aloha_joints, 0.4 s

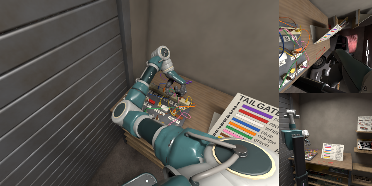R joints 52 -17 56 88 -105 -115 37, 374 -352 1094, -51 36 -78, -57 -82 -1, 11, tips 17 28 106, 17 66 108, 6 43 74, -10 40 66, -21 39 60. Torso joints 880. Base. Head -25 52. Camera 123 -35 1594, 56 -26 -79, -42 -91 0
[0.908, -0.293, 0.986, 1.533, -1.838, -2.009, 0.638, 0.12, 0.017, 0.028, 0.106, 0.017, 0.066, 0.108, 0.006, 0.043, 0.074, -0.010, 0.040, 0.066, -0.021, 0.039, 0.060, 0.880, 0.000, 0.000, 0.000, -0.437, 0.906]

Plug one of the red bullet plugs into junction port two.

[0.872, -0.245, 1.123, 1.840, -1.770, -1.998, 0.810, 0.12, 0.017, 0.028, 0.106, 0.017, 0.065, 0.108, 0.007, 0.043, 0.074, -0.010, 0.040, 0.065, -0.021, 0.039, 0.060, 0.879, 0.000, 0.000, 0.000, -0.436, 0.906]
